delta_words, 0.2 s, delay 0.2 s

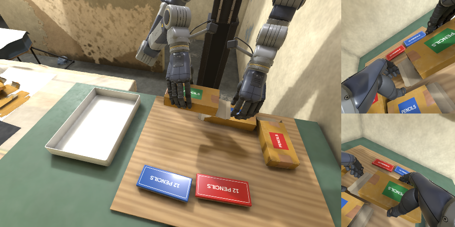R 74 371 431, 28 96 -6, -21 0 -98, 87, tips 15 -3 125, 21 98 126, 4 98 125, -13 98 122, -28 103 103. L 232 410 409, -14 99 7, 23 -4 97, 42, tips 15 -18 125, 21 -75 126, 4 -75 126, -12 -76 121, -28 -78 109. Base. Camera 547, 2 74 68, 100 -3 0

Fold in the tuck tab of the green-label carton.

R right 0 close 15t500516502i499490502m501497500r501498500l500500500 L left 9 up 2 away 2 tipaway 0 close 1t500500500i500500500m500500500r500500500l500500500
